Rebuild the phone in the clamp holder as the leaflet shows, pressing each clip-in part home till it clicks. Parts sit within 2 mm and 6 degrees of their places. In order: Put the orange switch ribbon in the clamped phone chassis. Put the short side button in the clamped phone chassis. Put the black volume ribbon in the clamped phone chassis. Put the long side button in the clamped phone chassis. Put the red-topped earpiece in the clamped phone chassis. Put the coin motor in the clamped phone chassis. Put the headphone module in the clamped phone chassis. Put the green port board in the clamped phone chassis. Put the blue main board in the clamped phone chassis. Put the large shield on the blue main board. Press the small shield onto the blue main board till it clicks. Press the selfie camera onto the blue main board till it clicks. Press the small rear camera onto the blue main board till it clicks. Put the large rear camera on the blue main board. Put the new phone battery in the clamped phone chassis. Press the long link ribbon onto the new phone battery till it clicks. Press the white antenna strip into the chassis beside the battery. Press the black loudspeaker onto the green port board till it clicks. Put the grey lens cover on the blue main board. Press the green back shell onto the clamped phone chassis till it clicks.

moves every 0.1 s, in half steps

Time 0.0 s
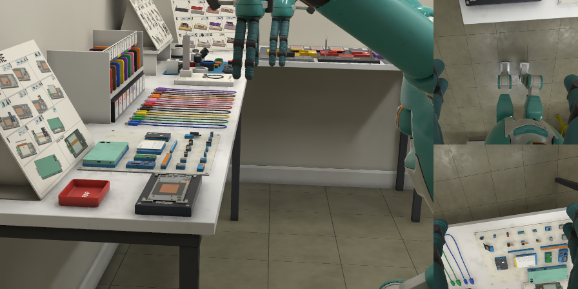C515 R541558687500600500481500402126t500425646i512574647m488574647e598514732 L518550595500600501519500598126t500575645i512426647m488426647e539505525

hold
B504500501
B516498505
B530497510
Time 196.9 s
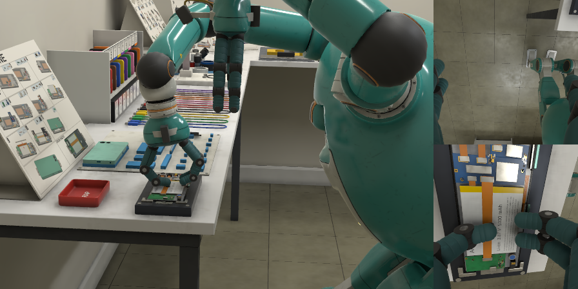C515 R483611596518598500598482504018t500482631i512517631m488517630e497534663 L507550524499600501509500600126t500575645i512426647m488426647e556527479

R498498501
Rt500498500
Rt500499499
Rt500506498i500496500m500496500
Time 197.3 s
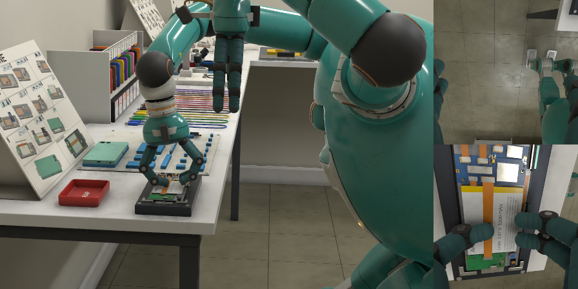C515 R483611596518598500598482504020t500480632i512516631m488517630e497533663 L507549524499600501509500600126t500575645i512426647m488426647e556527479

R500496500t500507498i500495500m500495500
R501488502t500507498i500495500m500495500
R501482511t500505499i500496500m500495500
R498478523501500502500i500497500
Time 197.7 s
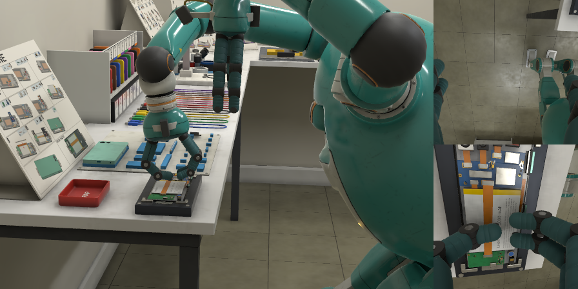C515 R483608598518598500598482504006t500488630i512511631m488511631e497532664 L507550524499600501509500600126t500575645i512426647m488426647e556527479

R497480546500502504500t500500499i500499500m500499500
R496484571499504507500t500502498i500497499m500497499
R492492596500504509500t500500499i500499500m500499500
R491498617501504511500t500502499i500498499m500498499
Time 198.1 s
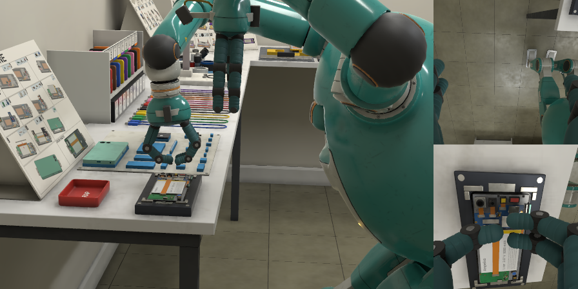C515 R481605615512599500599488501003t500489628i512509630m488509630e498527679 L507550524499600501509499600126t500575645i512426647m488426647e556527479

R492500625501504511500t500501501i500501500m500501500
R493500627501504513500
R492500625501504513500t500500501i500501501m500501501e545480605
R492500625501504511500
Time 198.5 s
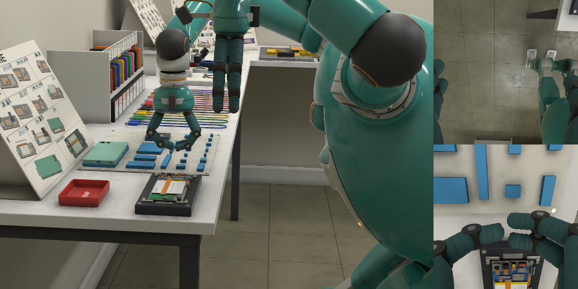C515 R479605643502600500600498498003t500490629i512510631m488509630e506523704 L507550524499600501509499600126t500575645i512426647m488426647e556527479

R492500625501504511500
R492502625501506513500
R492512625501506513500
R492524621503504512500e566510575
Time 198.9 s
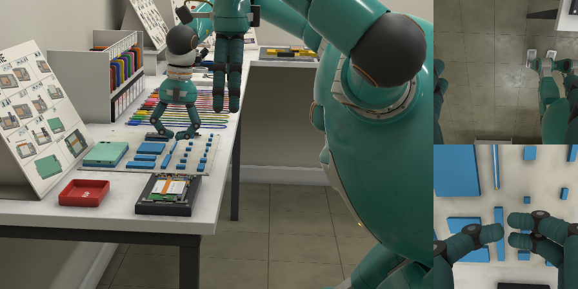C515 R478607670492600500600508494003t500490629i512510631m488509631e520524725 L507549524499600501509499600126t500575645i512426647m488426647e556527479

R493528603502502510500
R494526580502502508500
R496524557
R497518532502502504500
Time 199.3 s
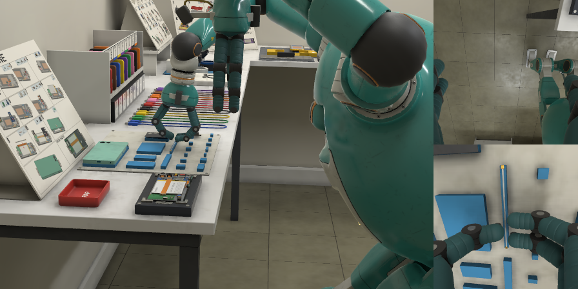C515 R477612686487599501599513493003t500490629i512510631m488509631e530527735 L507549524499600501509500600126t500575645i512426647m488426647e556527479

R498512514
R500508504
R500504500
hold
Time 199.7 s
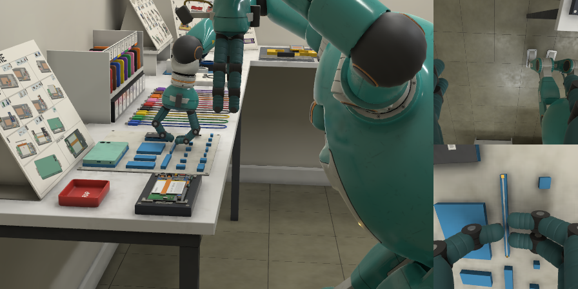C515 R477614687486599502599514492003t500490629i512510631m488509631e531528736 L507550524499600501509500600126t500575645i512426647m488426647e556527479

hold
hold
R497502499
R494506501498500501500
R494508501
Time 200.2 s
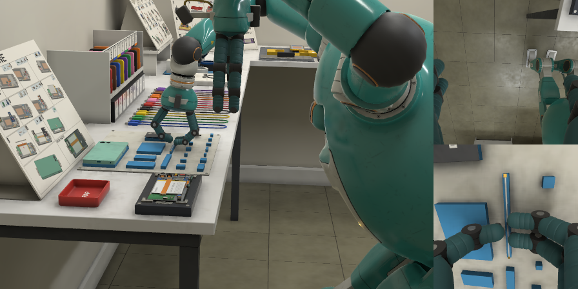C515 R476615687486599501599514492003t500490629i512510631m488509631e531528736 L507550524499600501509500600126t500575645i512426647m488426647e556527479

R496508502
R497506499
R500504500
R500502500
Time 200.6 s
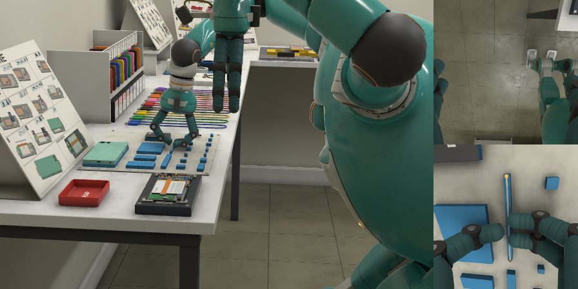C515 R475616687486599501599514492003t500490629i512510631m488509631e530529736 L507550524499600501509500600126t500575645i512426647m488426647e556527479

hold
hold
R500502500
hold
R500502500
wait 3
R500500500
R500502500
hold
hold
R502502499
hold
hold
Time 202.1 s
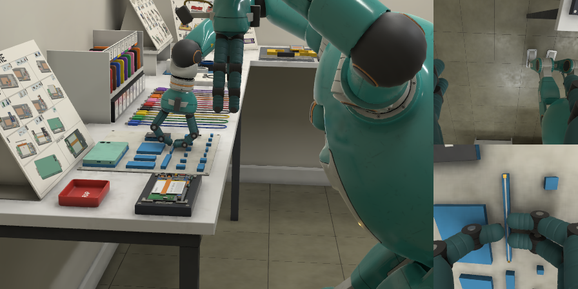C515 R476616687486599501599514492002t500490629i512509630m488509630e530529736 L507550524499600501509500600126t500575645i512426647m488426647e556527479

R501502502
Rm500501500
R500504500
hold
Rm500502501
hold
R500502500i500501501
Rm500502502
hold
hold
R498500501i500502501
Rm500503502
hold
R500500500i500501501
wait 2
Rt500504500i500496500m500496500
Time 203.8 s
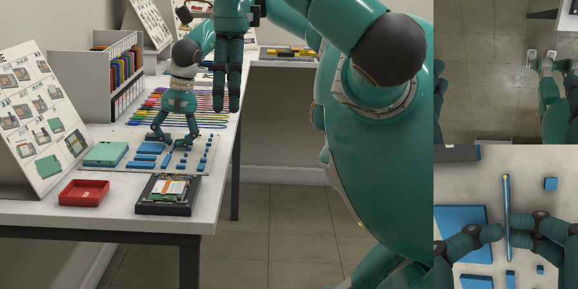C515 R476616687486599501599514492003t500490629i512510631m488510631e530529736 L507550524499600501509500600126t500575645i512426647m488426647e556527479

R502502499t500505500i500495500m500495500
Ri500494500m500495500
Rt500501499i500498499m500498499
Rt500502498i500498498m500498498
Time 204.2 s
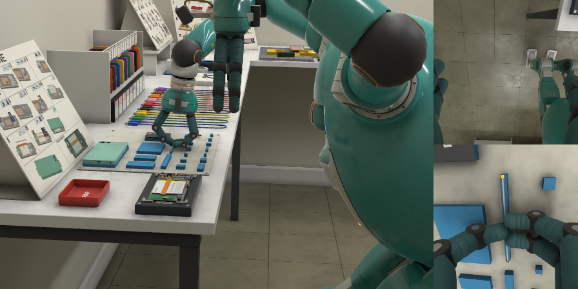C515 R476616687486599501599514492000t500493630i512506631m488506631e530529736 L507549524499600501509500600126t500575645i512426647m488426647e556527479

Rt500503498
R500500500i500498499m500498499
hold
hold
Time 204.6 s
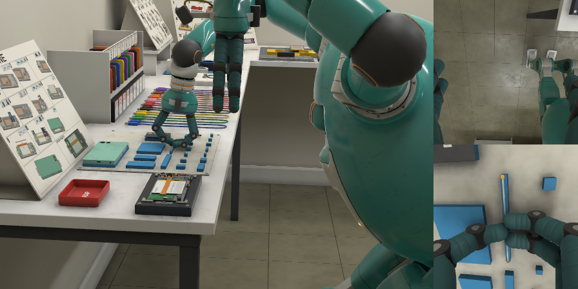C515 R476616687486599501599514492000t500493629i512506631m488506631e530529736 L507549524499600501509500600126t500575645i512426647m488426647e556527479

hold
R500498500
R500494500
R499488498
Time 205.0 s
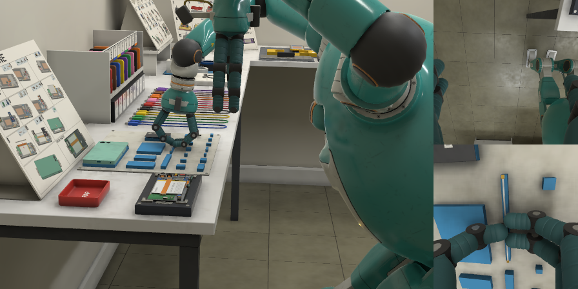C515 R476616687486599501599514492000t500493629i512506631m488506631e531529736 L507550524499600501509500600126t500575645i512426647m488426647e556527479

R498482492499500498500
R499478478500500496500
R498472459499500494500e475484474
R496468440500500491500e462478461
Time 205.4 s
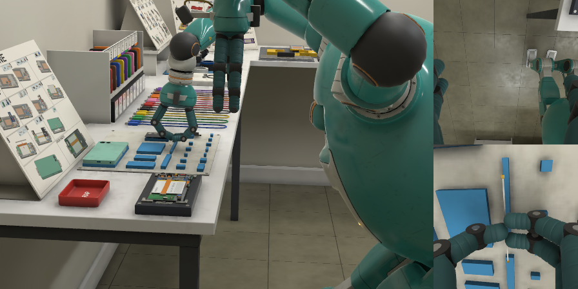C515 R476611682489599500599511492000t500493629i512506631m488506631e528526734 L507550524499600500509500600126t500575645i512426647m488426647e556527479

R495472418500500487500e445482444
R494480399499500483500e435490431
R496488392499500483500e433498423
R496496392499500483500e436502415
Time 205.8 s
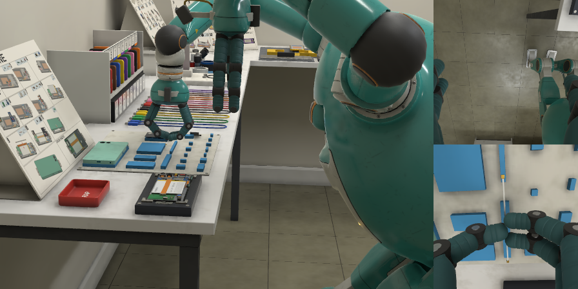C515 R475606662500600500600500492000t500493629i512506631m488506631e515524719 L507549524499600500509500600126t500575645i512426647m488426647e556527479

R494500392499500483500e441508413
R493500391497500484500e446514408
R494500392499500483500e453514405
R495502394499500483500
